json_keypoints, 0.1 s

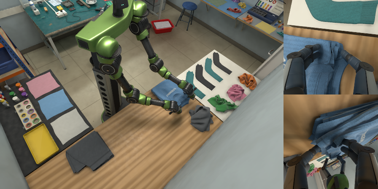R 601 31 847, -5 69 -72, -85 35 39, 51, tips 0 -35 145, 12 34 147, -12 33 147. L 676 206 849, -5 50 -87, 91 -33 -24, 52, tips 0 35 146, 12 -34 147, -12 -34 147. Base. Camera 479 -795 2160, -15 52 -84, 92 38 7
{"right": {"points": [607.5, -51.7, 933.7, 631.7, 18.4, 832.9, 570.9, 43.1, 860.7], "thumb": [0.0, -34.6, 145.2], "index": [11.5, 34.1, 146.5], "middle": [-11.5, 33.4, 146.6]}, "left": {"points": [682.4, 146.1, 952.9, 709.3, 193.9, 840.3, 643.7, 217.9, 857.8], "thumb": [0.0, 35.0, 145.5], "index": [11.5, -33.8, 146.5], "middle": [-11.5, -34.4, 146.8]}, "base": [0.0, 0.0, 0.000]}

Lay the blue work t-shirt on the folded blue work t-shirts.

{"right": {"points": [608.7, -53.6, 931.4, 634.5, 15.8, 829.8, 570.3, 41.9, 859.2], "thumb": [0.0, -38.3, 145.9], "index": [11.5, 34.5, 146.6], "middle": [-11.5, 33.8, 146.7]}, "left": {"points": [683.9, 145.7, 952.5, 711.0, 193.5, 839.9, 645.2, 217.6, 857.5], "thumb": [0.0, 34.9, 145.6], "index": [11.5, -34.2, 146.6], "middle": [-11.5, -33.5, 146.8]}, "base": [0.1, 0.0, 0.001]}
